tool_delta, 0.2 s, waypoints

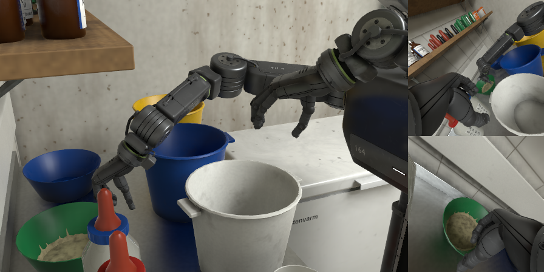R -205 468 734, -1 100 -3, -99 -2 -11, 24, tips 13 -7 104, 16 29 90, 4 30 87, -9 33 89, -20 41 88. L 123 233 610, -19 97 14, 92 23 -32, 47, tips 13 -10 104, 18 -70 105, 3 -70 105, -10 -70 102, -23 -72 92. Camera 607, 0 38 92, 100 0 0

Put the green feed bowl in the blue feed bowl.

R506513517496496503501t500500500i500500500m499501500r500500501l500501500 L492527521506505524501t500500500i500499500m500500500r500500500l500499500
